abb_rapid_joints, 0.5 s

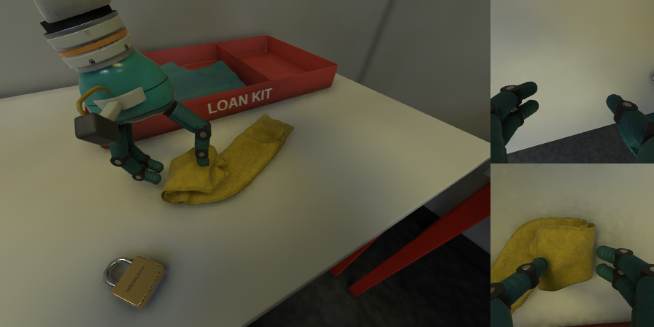R joints 102 37 -110 99 100 -66 19, 391 -109 840, -11 -18 -98, 53 82 -21, 55, tips 0 -37 146, 12 35 147, -12 35 147. L joints 60 64 -38 118 82 -97 119, 425 219 987, 15 -10 -98, -52 -85 1, 78, tips 0 48 146, 12 -47 147, -12 -47 147. Torso joints 486. Base. Head -40 45. Camera 171 -52 1046, 54 -46 -71, -64 -77 0
T_ROB_R: MoveAbsJ [101.7,37.2,-110.0,99.4,99.6,-65.9,19.2], vmax, fine, tool0;
T_ROB_R: g_MoveTo 54.9;
T_ROB_R: Set_thumb [0.0,-36.7,145.6];
T_ROB_R: Set_index [11.5,35.2,146.5];
T_ROB_R: Set_middle [-11.5,35.3,146.8];
T_ROB_L: MoveAbsJ [60.0,64.1,-37.8,118.0,81.8,-97.1,119.5], vmax, fine, tool0;
T_ROB_L: g_MoveTo 78.1;
T_ROB_L: Set_thumb [0.0,48.2,145.6];
T_ROB_L: Set_index [11.5,-47.3,146.9];
T_ROB_L: Set_middle [-11.5,-46.8,146.6];
Set_torso [486.4];
Set_base [0.0,0.0,0.0];
Set_head [-40.1,45.0];

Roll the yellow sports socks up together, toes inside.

T_ROB_R: MoveAbsJ [100.0,35.5,-110.4,97.2,99.1,-65.8,18.7], vmax, fine, tool0;
T_ROB_R: g_MoveTo 55.4;
T_ROB_R: Set_thumb [0.0,-36.5,145.6];
T_ROB_R: Set_index [11.5,35.2,146.6];
T_ROB_R: Set_middle [-11.5,35.0,146.9];
T_ROB_L: g_MoveTo 78.4;
T_ROB_L: Set_thumb [0.0,47.7,145.6];
T_ROB_L: Set_index [11.5,-47.0,146.9];
T_ROB_L: Set_middle [-11.5,-46.7,146.6];
Set_base [-0.2,-0.2,0.0];
